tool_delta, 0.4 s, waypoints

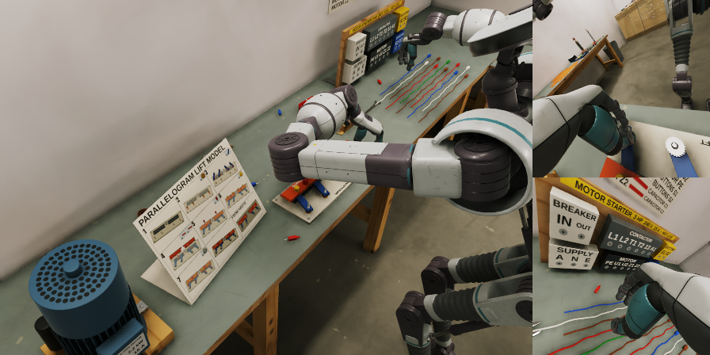R 648 933 1829, 0 100 0, -17 0 98, 38, tips 21 28 154, 34 87 154, 9 87 154. L 389 1034 1317, 0 100 1, -100 0 -3, 12, tips 37 -41 152, 34 -79 156, 8 -68 151. Base. Camera 1085, 0 67 74, 100 0 0

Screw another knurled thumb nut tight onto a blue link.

R500499499500500500499t500500500i500500500m500501500 L503498499499501589488t487489497i498513497m501497501 B500500500
